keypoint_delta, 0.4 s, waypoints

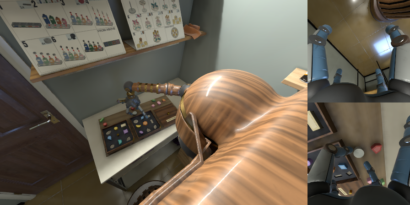R -176 793 632, 1 100 0, 58 0 82, 57, tips 0 -38 179, 146 0 157, 0 38 179, -146 0 158. L -457 591 -491, 0 100 0, 68 0 73, 195, tips 0 110 179, 110 0 179, 0 -110 179, -110 0 179. Base. Head -47 47. Camera 855, 0 73 68, 100 0 0

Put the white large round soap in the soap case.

R500524500507500511493501489t500506500i500500500m500493500r500500500 L500500500500500501500500501 B500500500 E500500
